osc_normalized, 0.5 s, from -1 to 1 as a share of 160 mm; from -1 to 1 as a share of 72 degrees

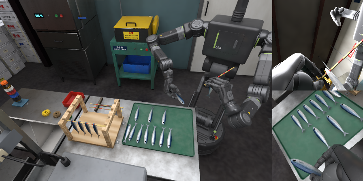R 441 -143 124, -17 78 -61, 68 -36 -64, 6, tips 17 31 124, 15 61 125, 7 45 63, -10 43 56, -22 42 51. L 456 25 330, -40 -90 -17, 25 7 -97, 0, tips 16 -39 124, 21 -54 126, 4 -51 125, -13 -49 122, -28 -49 109. Base. Camera 1167 105 876, -57 -46 -68, -58 81 -7

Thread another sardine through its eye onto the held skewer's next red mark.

[-0.586, 0.480, 0.307, 0.286, 0.130, 0.221, 1.00, 0.000, 0.000, 0.000, 0.000, 0.000, 0.000, 0.000, 0.000, 0.000, 0.000, 0.000, 0.000, 0.000, 0.000, 0.000, 0.000, 0.000, 0.000, 0.000, 0.000, 0.000, 1.00, 0.000, 0.000, 0.000, 0.000, 0.000, 0.000, 0.000, 0.000, 0.000, -0.001, 0.007, -0.005, 0.000, 0.000, 0.000, 0.000, 0.000, 0.000]
